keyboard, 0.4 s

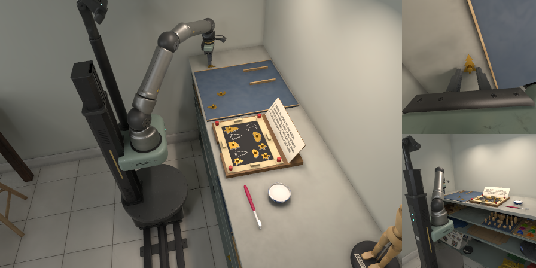R -22 973 1582, 0 100 0, -15 0 -99, 32. Base. Camera 1010, -6 71 70, 100 8 0

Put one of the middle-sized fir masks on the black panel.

> d1 f17 s1
